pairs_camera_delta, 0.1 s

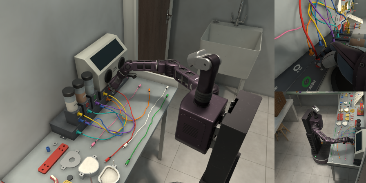R -163 -18 1479, -47 34 82, -39 75 -53, 0, tips 15 31 104, 14 51 106, 6 38 52, -9 37 47, -18 35 42. Base. Camera 1012, 0 -79 -62

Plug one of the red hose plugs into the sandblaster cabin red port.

position x=-5 y=-3 z=+4 rotation rx=+0.2 ry=+0.0 rz=+0.4 grip=-1 thumb thumb_x=+0 thumb_y=+28 thumb_z=-14 index index_x=+5 index_y=-30 index_z=-16 middle middle_x=+0 middle_y=+0 middle_z=+0 ring ring_x=+0 ring_y=+0 ring_z=+0 little little_x=+0 little_y=+0 little_z=+0 | base forward=+0 left=+0 turn_left=+0.0
